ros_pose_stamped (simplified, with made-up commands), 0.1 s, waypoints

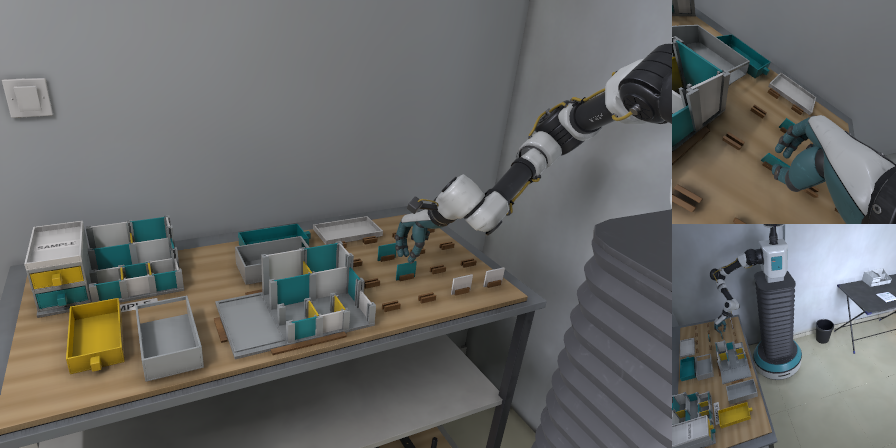R 250 -515 92, 13 1 -99, 11 -99 1, 16, tips 15 32 124, 24 62 125, 6 62 125, -10 40 66, -22 39 60. Base. Camera 797 409 692, -32 -84 -44, -94 35 3
pose: {position: {x: 0.2503, y: -0.5150, z: 0.0915}, orientation: {x: 0.996, y: 0.054, z: 0.067, w: 0.001}}
gripper: {position: 0.0157}
thumb: {thumb_x: 0.0152, thumb_y: 0.0316, thumb_z: 0.1242}
index: {index_x: 0.0240, index_y: 0.0621, index_z: 0.1249}
middle: {middle_x: 0.0061, middle_y: 0.0624, middle_z: 0.1252}
ring: {ring_x: -0.0099, ring_y: 0.0398, ring_z: 0.0656}
little: {little_x: -0.0216, little_y: 0.0392, little_z: 0.0598}
base: {forward: 0.0000, left: 0.0000, turn_left: 0.000}

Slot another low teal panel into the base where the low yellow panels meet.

pose: {position: {x: 0.2389, y: -0.5239, z: 0.0811}, orientation: {x: 0.997, y: 0.026, z: 0.068, w: -0.001}}
gripper: {position: 0.0162}
thumb: {thumb_x: 0.0154, thumb_y: 0.0317, thumb_z: 0.1242}
index: {index_x: 0.0242, index_y: 0.0634, index_z: 0.1249}
middle: {middle_x: 0.0061, middle_y: 0.0629, middle_z: 0.1246}
ring: {ring_x: -0.0100, ring_y: 0.0398, ring_z: 0.0651}
little: {little_x: -0.0213, little_y: 0.0392, little_z: 0.0598}
base: {forward: 0.0000, left: -0.0001, turn_left: 0.000}
